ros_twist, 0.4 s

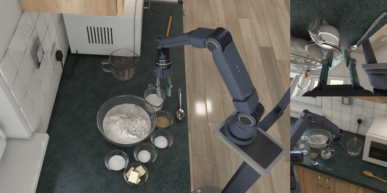R 451 109 93, -42 29 -86, -45 -89 -9, 33. Camera -53 741 1182, 41 -42 -81, -68 -74 4

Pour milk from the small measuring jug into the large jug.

twist: {linear: {x: 0.000, y: 0.000, z: -0.041}, angular: {x: 0.00, y: 0.00, z: 0.00}}
gripper: {position: 0.022}
